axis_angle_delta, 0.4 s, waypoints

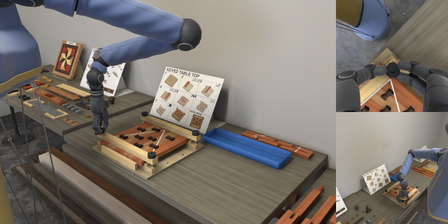R 406 -238 86, 0 1 -100, 96 28 0, 24, tips 0 -24 158, 15 22 160, -15 24 160. Base. Camera -776 -993 724, 88 31 -37, 32 -95 -2

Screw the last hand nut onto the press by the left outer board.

position: 0.0 0.0 0.0; rotation: -0.33 0.20 -0.92 1.4; gripper: 2.5; thumb: 0.0 -0.2 0.0; index: 0.0 0.2 0.0; middle: 0.0 0.2 0.0
base: 0.0 0.0 0.0
